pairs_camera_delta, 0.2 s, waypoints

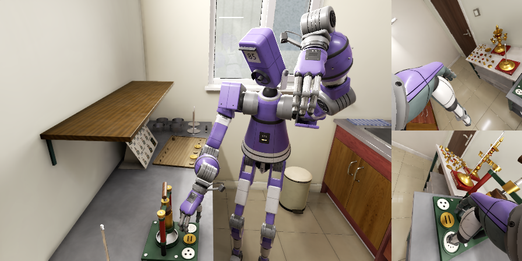R -17 387 950, -3 93 36, -67 25 -70, 59, tips 15 9 125, 24 84 125, 7 84 125, -10 40 66. L 268 -70 605, -1 92 38, 39 -35 85, 96, tips 15 12 123, 21 -106 124, 4 -106 125, -13 -107 122. Base. Camera 783, 0 -93 -38

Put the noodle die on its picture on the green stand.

R: position x=+4 y=-31 z=+42 rotation rx=+0.2 ry=+6.9 rz=+3.6 grip=+1 thumb thumb_x=+0 thumb_y=+0 thumb_z=+0 index index_x=+0 index_y=+0 index_z=+0 middle middle_x=+0 middle_y=+0 middle_z=+0 ring ring_x=+0 ring_y=+0 ring_z=+0 | L: position x=+0 y=+0 z=+0 | base forward=+0 left=+0 turn_left=+0.0
